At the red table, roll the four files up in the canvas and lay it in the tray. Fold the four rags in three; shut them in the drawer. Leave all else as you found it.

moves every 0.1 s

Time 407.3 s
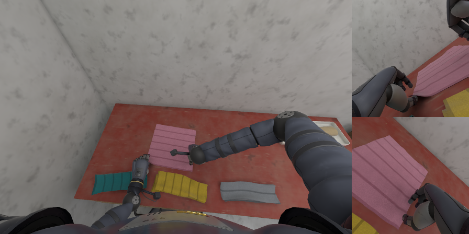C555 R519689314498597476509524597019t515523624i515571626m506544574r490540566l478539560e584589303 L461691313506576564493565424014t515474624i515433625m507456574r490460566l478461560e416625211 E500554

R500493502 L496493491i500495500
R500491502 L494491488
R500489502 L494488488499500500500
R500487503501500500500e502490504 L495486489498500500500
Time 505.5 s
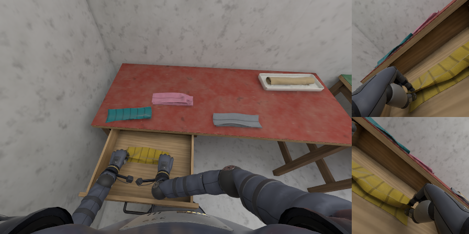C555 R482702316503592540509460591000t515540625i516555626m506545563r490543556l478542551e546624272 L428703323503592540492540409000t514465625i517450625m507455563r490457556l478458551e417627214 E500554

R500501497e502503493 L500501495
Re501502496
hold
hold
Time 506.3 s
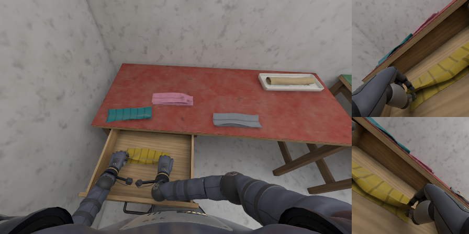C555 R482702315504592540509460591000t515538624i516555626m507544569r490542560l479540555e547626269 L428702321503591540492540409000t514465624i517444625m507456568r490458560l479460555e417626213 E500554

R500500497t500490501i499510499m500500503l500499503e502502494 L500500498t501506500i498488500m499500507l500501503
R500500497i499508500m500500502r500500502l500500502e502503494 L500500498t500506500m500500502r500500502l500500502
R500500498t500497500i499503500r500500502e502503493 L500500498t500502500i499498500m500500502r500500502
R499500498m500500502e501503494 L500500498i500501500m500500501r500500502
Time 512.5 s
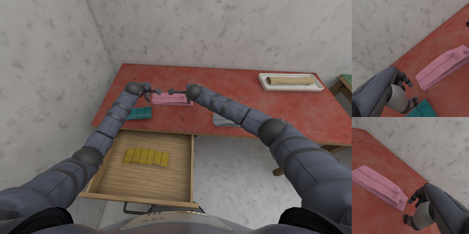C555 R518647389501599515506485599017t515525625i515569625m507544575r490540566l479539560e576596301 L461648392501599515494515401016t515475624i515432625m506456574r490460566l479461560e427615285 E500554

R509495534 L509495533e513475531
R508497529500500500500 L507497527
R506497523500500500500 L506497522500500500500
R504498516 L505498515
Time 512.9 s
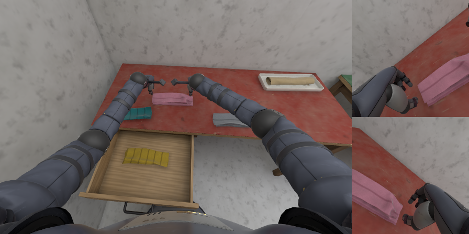C555 R521646401501599514506486599017t515525625i515569625m507544575r490540566l479539560e569591306 L464646403501599514494514401016t515475624i515432625m506456574r490460566l479461560e433605297 E500554

R503499511 L504498510
L501500505
R501500501
hold
hold
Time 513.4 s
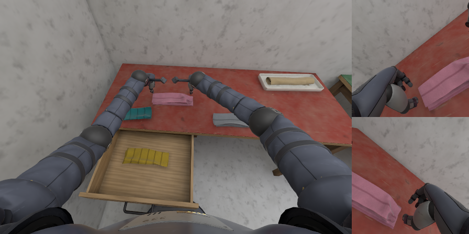C555 R521646403501599514506486599017t515525625i515569625m507544575r490540566l479539560e567590307 L465646405501599514494514401016t515475624i515432625m506456574r490460566l479461560e435603299 E500554

L500502500
R500506500e501505500 L500506500e500505500
R500514500e501513501 L500513500e500513500
R500522500e500519500 L500521500e500520500
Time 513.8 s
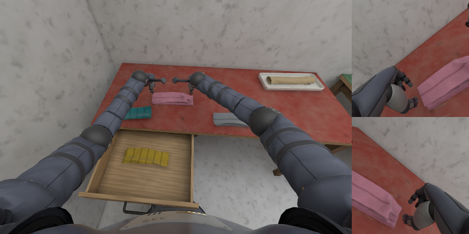C555 R521646403501599514506486599017t515525625i515569625m507544575r490540566l479539560e567590307 L465646405501599514494514401016t515475624i515432625m506456574r490460566l479461560e435603299 E500554

R500526500e499522500 L500526500e501521500
R499525500e498522499 L500526500e501520500
R500522500e499520500 L500522500e501519500
R500519499e500519500 L500519500e500519500
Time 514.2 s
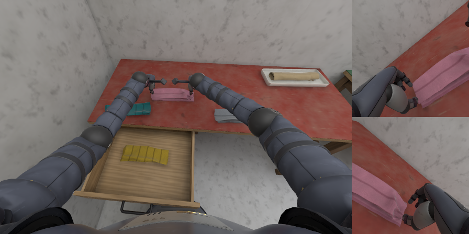C555 R521647403501599514506486599017t515525625i515569625m507544575r490540566l479539560e567590307 L465648405501599514494514401016t515475624i515432625m506456574r490460566l479461560e436603299 E500554

R500516499e502518500 L500516499e499519500
R500510500e503514501 L500510500e498515501
L500503500
R500500500
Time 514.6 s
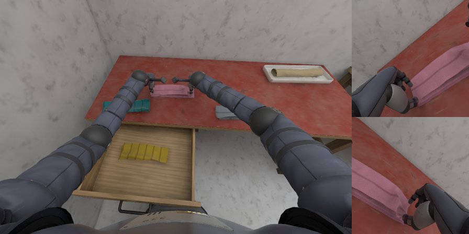C555 R521645403501599514506486599017t515525625i515569625m507544575r490540566l479539560e568589307 L465645405501599514494514401016t515475624i515432625m506456574r490460566l479461560e435603299 E500554

hold
hold
R497503499t501501500i500499500 L499504499t500499500i500501500
R494504499t500505499i500497499m500499499 L497505499499499500500t500496499i500504499l500500499
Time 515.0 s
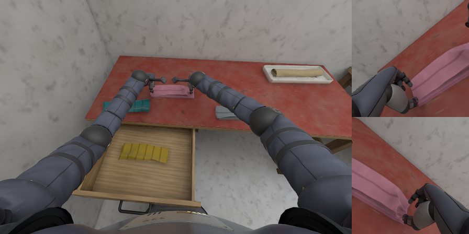C555 R521646403501599514506486599017t515525625i515569625m507544575r490540566l479539560e567590307 L465646405501599514494514401016t515475624i515432625m506456574r490460566l479461560e435603299 E500554

R491504498t501509498i501493499m500500497r500500497l500500498 L495505499t500500501i500501500l500501500
R490504498t500501500i500499500m499500500r499500500l500499500 L495505499t500500501
R490505498t500497501r500500501 L496506498
R491506498500501499500i499503501m500500502l500500501 L497506498
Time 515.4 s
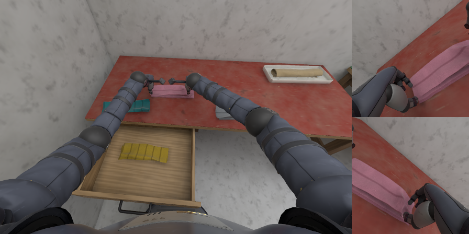C555 R517647402501599514506486599011t515529624i516566625m506544574r490540565l479539559e564590307 L463648405501599513495513401014t515474625i516433625m506456574r490460566l479462560e434603299 E500554

R494508499 L498507500l500499500
R497510500t500499500 L498509501t500500499
R499512501 L500510501
R500512502 L500510501
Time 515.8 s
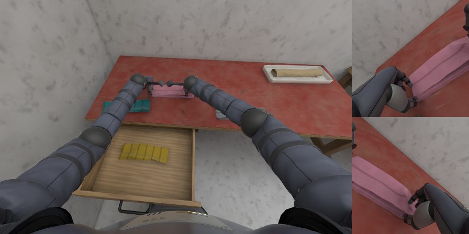C555 R515651402502599514507486599014t515526625i515568626m507544574r490540566l479539560e561591307 L462651405501599513495513401014t515474624i516433625m506456574r490460566l478461560e435604298 E500554

R500510502 L501509502
R501507503 L500508503
R501504502
hold
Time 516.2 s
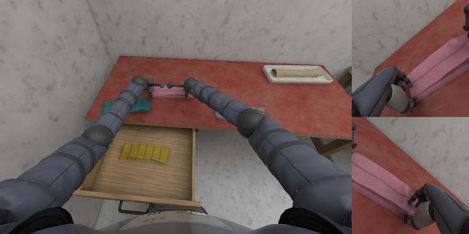C555 R515654403502599514507486599014t515526625i515567626m507544574r490540566l479539560e558592307 L462654406501599513495513401014t515474624i516433625m506456574r490460566l479461560e436603299 E500554

L500501500
hold
hold
R500502500 L500501500
L500502500
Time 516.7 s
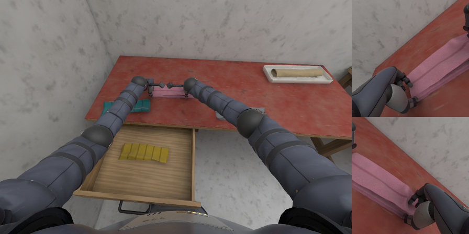C555 R515654403502599514507486599015t515526625i515567626m507544574r490540566l479539560e558592307 L462654406501599513495513401014t515474624i516433625m506456574r490460566l478461560e436603299 E500554

R500503500 L500503500
L500503500
L500503500
R500502500
L500503500t500500501
hold
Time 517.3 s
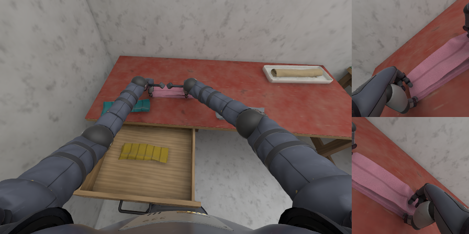C555 R515654403502599514507486599014t515526624i515567626m507544574r490540566l479539560e557592307 L462655406501599514495514401014t515474624i516433625m506456574r490460566l478461560e437603300 E500554

hold
L500504500
hold
R500502501501500500500t500505500i500494500 L500504501501500500500t500494500i499505500
R500503502503500500500 L500504502504500500500
R500503503505500500500t500505500i500494500 L500505502505500500500t500494500i500505500
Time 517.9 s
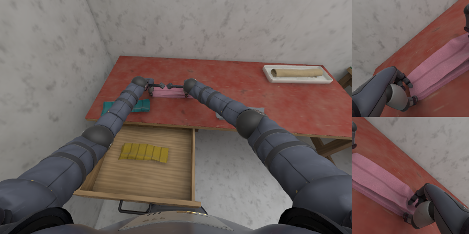C555 R515654404501599516507484598009t515530624i515563626m507544574r490540566l479539560e558592307 L463654407501599516495516401009t514470625i515436626m506456574r490460566l479461560e437603299 E500554

R500503503505500500500t500505500i501494500 L499504502505500500500t501494500i501506500
R500502503505500500500t500504500i501494500 L499504503504500500500t501495500i501506500
R500502503505500500500t500504500i501494500 L499504503505500500500t500494500i500506500
R500503503505500499500t500504500i501494500 L500504503506499499500t500495500i501506500
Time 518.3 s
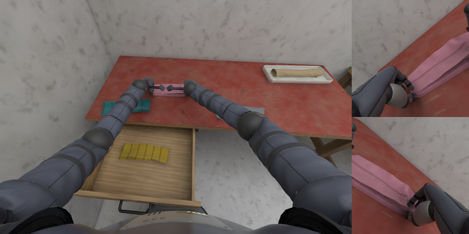C555 R515654405502597524507476597000t515535624i516557626m506544575r490540566l479539560e559594306 L463655408501597523495523403000t515463625i516443626m506456574r490460566l478461560e436605297 E500554

R500503503507500499500t500504500i501494499 L500504502507499499500t500495500i501506500
R500502503509500500500t500504500i501493499 L500504502509500500500t500495500i501506499
R501502502512500499500t500504500i500494498 L499503502512500500500t500494500i501506499
R500502501511500499500t500505500 L499504501511500499500i501506498
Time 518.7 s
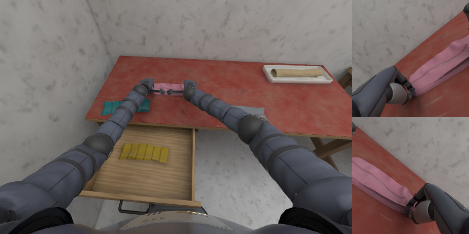C555 R515654407503593536506463593000t515538625i516553626m506544575r490540566l479539560e560597304 L463654410502593536495536407000t515459625i517447626m506456574r490460566l478461560e436609294 E500554

R500503501506500500500t500505500i500498500 L500504500506500500500t500495499i500503499
Rt502511496i502489496m500500499r500500499l500500499 Lt501491496i501509497m500500499r500500499l500500499
Rt503520492i504478492m500500497r500500497l500500497 L499504501500500500500t502480493i503519492m500500497r500500497l500500497
Rt504527487i506470486l501500497 L499504501t503471488i505527487l501500497
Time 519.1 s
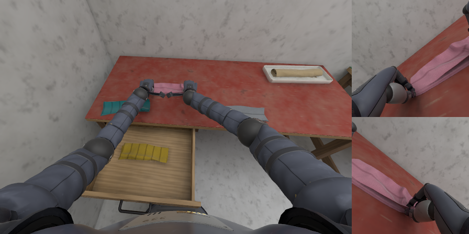C555 R515654407503591541506459591000t514539625i516553626m506544573r490540565l478539558e560598303 L463654410502591541495541409000t514458625i517449625m506456573r490460565l478461559e436611292 E500554

R501504501m500500497r500500497 Lt504469487i506528485m500500497r500500497
Rm500500497r500500497l501501498 Lt504470487m500500497r500500497l501499498
Rm500500497l501500498 Lm500500497r500500497l501500498
Rm500500497r500500497l500500498 Li506528486m500500497r500500497l500500498
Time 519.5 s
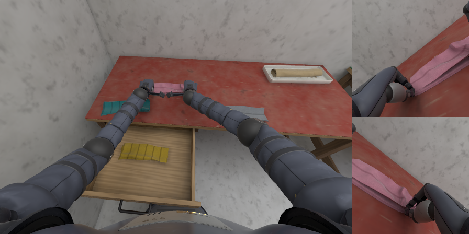C555 R515654407503591541506458591000t514539625i516552626m507544569r490540561l479540555e560598303 L463655410502591541495541409000t512456625i517449625m506456569r490460561l479460556e436610293 E500554

Rm500500497r500500497l500500498 Lm500500497r500500497l500500498
Rm500500497l500500498 Lm500500497l500500498
Rm500500497r500501497l500501498 Lm500500497r500499498l500499498
Rm500500497l500501498 Lt507471487i506528485m500500497r500499498l500499498
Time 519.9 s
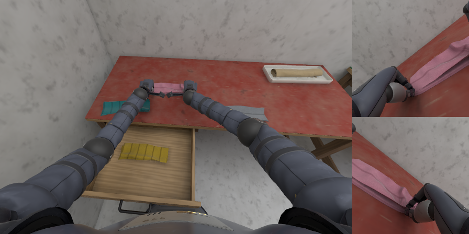C555 R515654407503591541506458591000t514539625i516552626m507544566r491540558l479540553e560598303 L463655410502591541495541409000t511456625i517450625m506456565r490460558l479460553e436610293 E500554

Lm500499498
Rm500501498r499501499l500501499 Lm500499498r499499499l500499499
L500501501t506472488i505526486
Rr499501499 L500498500498500500500t505486494i502514493m500500502r500500502l500500501
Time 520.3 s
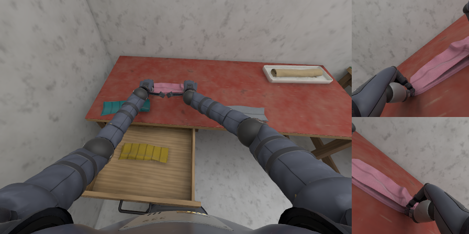C555 R515654407503591541506458591000t514539625i516552626m507545563r490541557l478541551e560598303 L463655410502591541496541409000t511456625i517450625m506455563r490459557l478459552e436610292 E500554

Rr500502499 L500495500497500500500t504508499i499491500m500501504r500501504l500501503
L500492501495500500500t504517500i498480501m500501506r500501508l501502507
L501492502493500501500t503519500i499483500m500501505l500501504
L502493503491500501500t501514500i499488500m500500503
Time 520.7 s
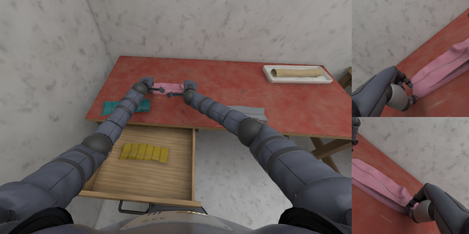C555 R516654407503591541506458591000t514539625i516552626m507545563r490543556l478541551e560598303 L463651410501595533495533406013t515472625i515433626m506456569r490460564l478460557e435608295 E500554

L502495504489500500500t500506500m500500502r500500502l500500502
L502494506488500500500m500500502
L501494506488500501500m500500502l501501502
L501495505489501501500m500500502
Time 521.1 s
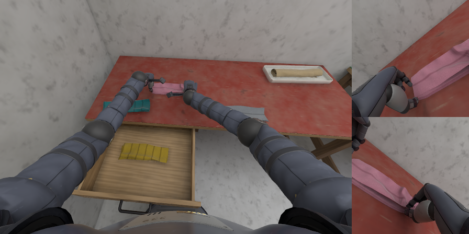C555 R516654407503591541506458591000t514539625i516552626m507545563r490543556l478541551e560598303 L463648411501599516495516401018t515476625i515430625m506456572r490460566l479461559e438599302 E500554

L502496504491501500500m500500502
L501497503494500500500m500500502
L501499501496500500500m500500502
L500500501
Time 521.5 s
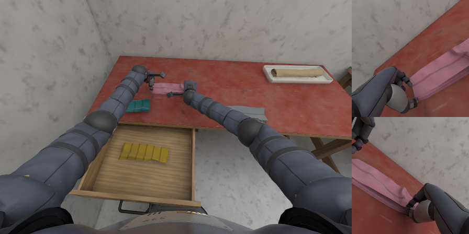C555 R515654407503591541506458591000t514539625i516552626m507545563r490543556l478541551e560598303 L464647411501600507495507400017t515476625i515430625m506456574r490460566l479461559e441593307 E500554

hold
hold
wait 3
L500503501
hold
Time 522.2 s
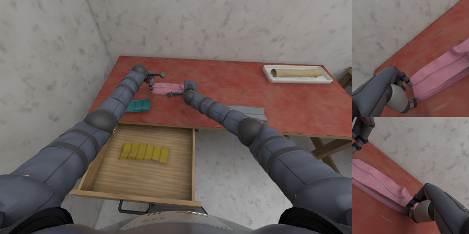C555 R516654407503591541506458591000t514539625i516552626m507545563r490543556l478541551e560598303 L464647412501600507495507400017t515476625i515430625m506456574r490460566l479461559e442592307 E500554

hold
L500501501
L500500501
R500503500e502504500 Le498504501
Re505508501 Le496510500
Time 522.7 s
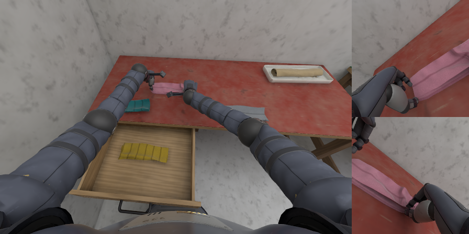C555 R515653407503591541506458591000t514539625i516552626m507545563r490543556l478541551e560597303 L464646412501600507495507400017t515476625i515430625m506456574r490460566l479461559e441591307 E500554

Re507511502 Le495514500
Re508513502 Le495516501
Re508514502 Le496517501
Re508514502 Le496516501
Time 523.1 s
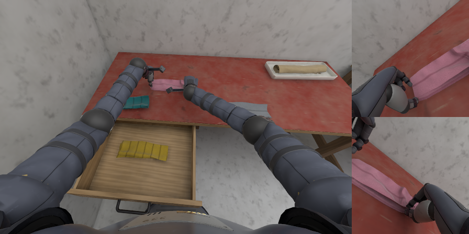C555 R515646407503591542506458591000t514539625i516552626m507545563r490543556l478541551e564595304 L464638412501600507495507400017t515476625i515430625m506456574r490460566l479461559e439591307 E500554

Re506512502 Le497514502
Re505511502 Le498512502
R500504500e504508502 L499502500e498509501
Re502505501 Le499507502
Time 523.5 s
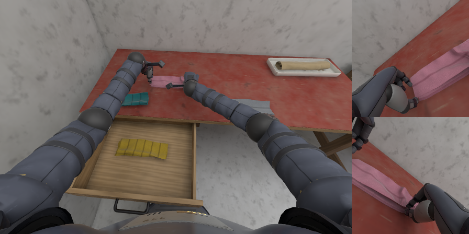C555 R515640407503591542506458591000t514539625i516552626m507545563r490543556l478541551e566594305 L463632412501600507495507400017t515476625i515430625m506456574r490460566l479461559e438590308 E500554

hold
L501502501
hold
hold
hold
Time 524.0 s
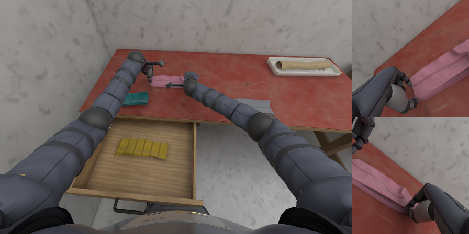C555 R515639407503591541506458591000t514539625i516552626m507545563r490543556l478541551e566594305 L463632412501600507495507400017t515476625i515430625m506456574r490460566l479461559e438591308 E500554

L501505501499500501500
L501508502499501501500
L502509503499502500500
L502510503499502500500
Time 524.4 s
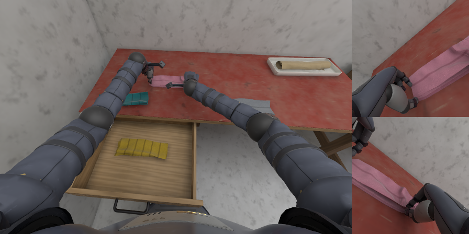C555 R515639407503591541506458591000t514539625i516552626m507545563r490543556l478541551e566594305 L464634413500600506493506400017t515476625i515430625m506456574r490460566l479461559e440589309 E500554

L502511503
L501511503499501500500
L500510503
L500508503
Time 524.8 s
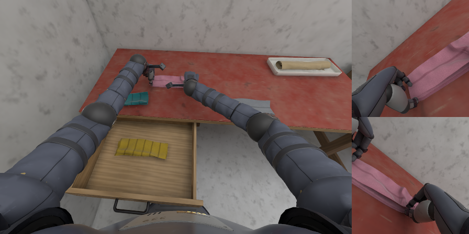C555 R515639407503591541506458591000t514539625i516552626m507545563r490543556l478541551e566594305 L464638414500600505492505400017t515476625i515430625m506456574r490460566l479461559e442587310 E500554

hold
hold
L500502500
hold
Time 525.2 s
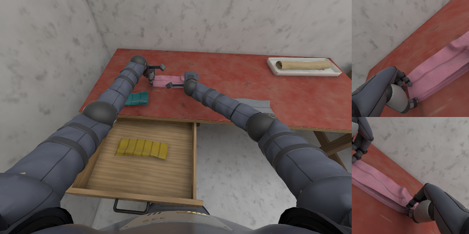C555 R515639407503591541506458591000t514539625i516552626m507545563r490543556l478541551e566594305 L464639414500600505492505400017t515476625i515430625m506456574r490460566l479461559e443586310 E500554

hold
hold
L500502501
L500504501
L500505500
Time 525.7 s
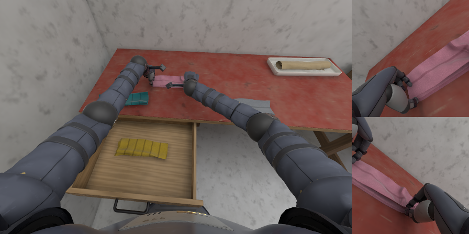C555 R515639407503591541506458591000t514539625i516552626m507545563r490543556l478541551e566594305 L464640414500600505492505400017t515476625i515430625m506456574r490460566l479461559e443586310 E500554

L500505500
L500506500
R500504501 L500507500i500501500
hold
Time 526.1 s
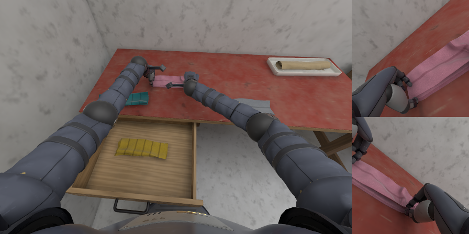C555 R515639407503591542506458591000t514539625i516552626m507545563r490543556l478541551e566594305 L464640414500600505492505400017t515476624i515430625m506456574r490460566l479461559e443586311 E500554

hold
L500507501500500500500t500495500i500505500
L500507503
L500507504i500505500
L500507504501500500500t501495500i501505500
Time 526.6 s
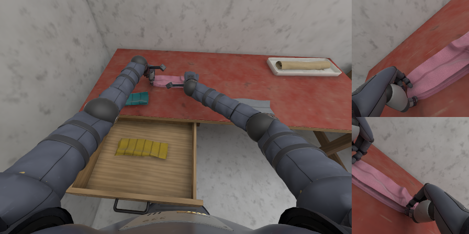C555 R515639407503591542506458591000t514539625i516552626m507545563r490543556l478541551e566594305 L465640416500600506492506401011t514472625i515435625m506456574r490460566l479461559e445584312 E500554

L500507504t501495500i501505500
L500507504501500500500t501495500i501505500
L500507504501500500500t500495500i500505500
L500507504501500500500t500494500i500505500
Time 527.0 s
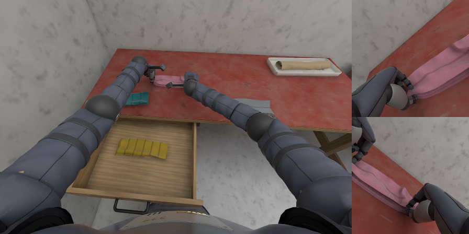C555 R515639407503591542506458591000t514539625i516552626m507545563r490543556l478541551e566594305 L465640417501600508491508401004t515468625i516441625m506456574r490460566l479461559e446581313 E500554

L499507504502500500500t500494500i500505500
L499507504503500500500t500494499i501505500
L499507503503500500500i501505500
Lt500498499i501506499
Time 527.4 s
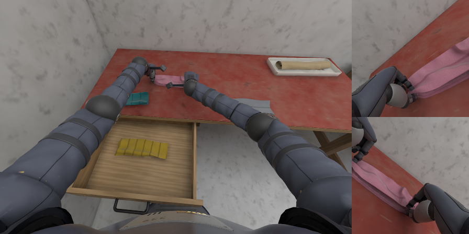C555 R515639407503591542506458591000t514539625i516552626m507545563r490543556l478541551e566594305 L465640419501599512491512401001t515466625i516445626m506456574r490460566l479461559e447582313 E500554

Li501507498
Lt500491498i501508498m500500499
Lt502481494i503516494m500500497r500499498l500499498
Lt503472489i505524488r500500497l501500497
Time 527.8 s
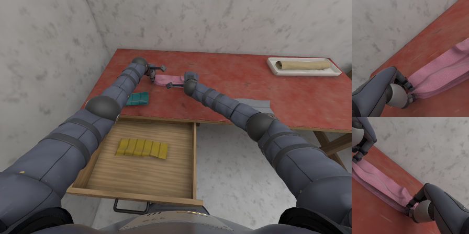C555 R515639407503591542506458591000t514539625i516552626m507545563r490543556l478541551e566594305 L465640419501599512491512401000t516466625i518448626m506456572r490459565l479461558e446582312 E500554

Lt503470488i504526487m500500497l501500497
Lm500500497r500500497l501500498
Lm500500497r500500497l500500498
Lm500500497l500500498
Lm500500497r500500497l500500498
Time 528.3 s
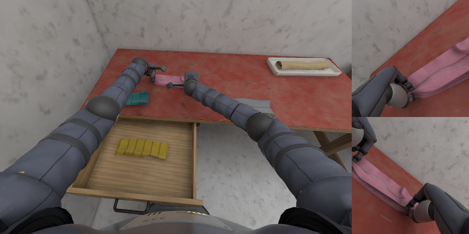C555 R515639407503591542506458591000t514539625i516552626m507545563r490543556l478541551e566594305 L465640419501599512491512401000t515465625i517448626m506456568r490460561l479461555e446582312 E500554

R500503501 L498505499m500500497l500499498
R500500501499500500500 L498503498500500500500m500500497r500499497l500499498
R500497502498500500500 L498499497502500500500m500500497l500499498
R500494502497501500500 L499496496r500499498
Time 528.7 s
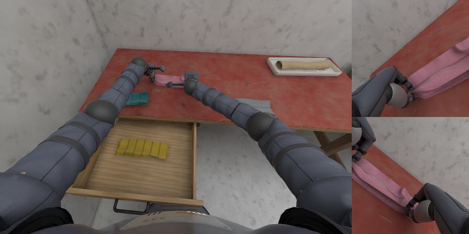C555 R516639407503592540506460591000t514539625i516552626m507545563r490543556l478541551e566593305 L465639418501599513491513401000t515464625i517448626m506456565r490459558l479460552e443586310 E500554

R500491501 L499493495502499500500m500499498l500499499
R500491500498500500500 L500491496503500500500r500499499l500499499
R500492501497500500500 L499492496503500500500
R500492501 L500492496503500500500r499499499
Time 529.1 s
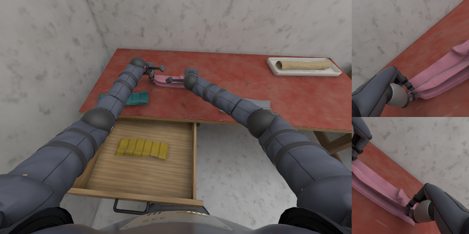C555 R516635408503593537507463593000t514539625i516552626m507545563r490543556l478541551e566591307 L464636416501599517492517402000t515464625i517448626m506455563r490458557l478459551e439592307 E500554

R500493501498501500500 L500494496502500500500r499499499
R500494501498501500500 L499494496502500500500
R499496500 L500495497r500499500
R500499500499500500500
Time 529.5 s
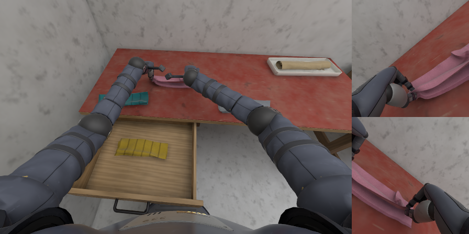C555 R515632408503594534508465594000t514539625i516552626m507545563r490543556l478541551e566589307 L465633415501598520492520402000t515464625i517448626m506455563r490458556l478458551e437595305 E500554

hold
hold
hold
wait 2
L500500499
